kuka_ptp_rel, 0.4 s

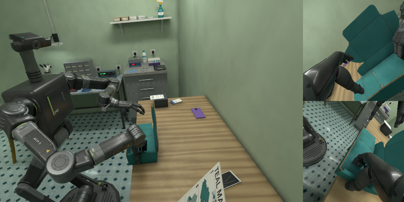R joints 62 30 -65 76 89 -76 -60, 496 -116 873, 2 -12 -99, -13 98 -13, 70, tips 15 4 124, 21 90 125, 4 90 125, -12 89 122, -27 90 109. L joints 64 41 -83 131 1 -92 84, 459 112 989, 48 3 -88, -88 0 -48, 96, tips 15 11 123, 21 -103 125, 4 -107 125, -13 -104 122, -27 -101 104. Torso joints 331. Base. Camera 670 -816 1548, -10 89 -44, 99 7 -8

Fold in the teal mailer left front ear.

R: GRIP(73.1)
R: SET_thumb({thumb_x -1.1, thumb_y 0.3, thumb_z -0.1})
L: PTP_REL {A1 2.68, A2 10.39, A3 -1.07, A4 5.88, A5 11.51, A6 13.52, A7 -8.42}
L: SET_index({index_x 0.0, index_y -1.6, index_z -0.5})
L: SET_ring({ring_x 0.0, ring_y -1.4, ring_z -0.5})
L: SET_little({little_x -0.9, little_y -2.6, little_z -2.0})
